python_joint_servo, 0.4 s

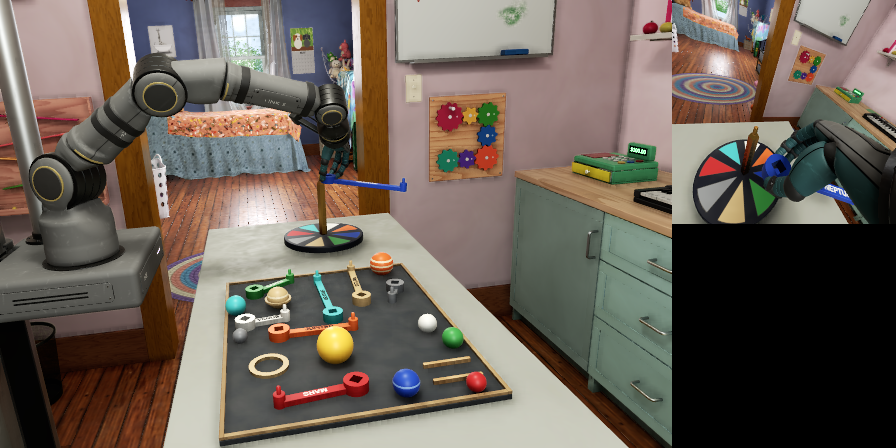R joints 23 47 37 68 18 60 -43, 568 130 183, -30 29 -91, 70 72 0, 27, tips 12 19 104, 18 58 105, 3 59 106. Torso joints 558. Base. Camera 403 -1028 421, 14 95 -29, 99 -17 -5
arm.servo_j([0.408, 0.814, 0.653, 1.179, 0.307, 1.045, -0.756])
arm.gripper.move(0.027)
arm.move_thumb(0.012, 0.019, 0.104)
arm.move_index(0.018, 0.058, 0.105)
arm.move_middle(0.003, 0.059, 0.106)
torso.move(0.558)
base.move(0.000, 0.000, 0.000)

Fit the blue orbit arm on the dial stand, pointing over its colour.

arm.servo_j([0.219, 0.873, 0.660, 1.038, 0.258, 1.102, -0.692])
arm.gripper.move(0.012)
arm.move_thumb(0.013, 0.040, 0.098)
arm.move_index(0.017, 0.044, 0.101)
arm.move_middle(0.004, 0.050, 0.103)
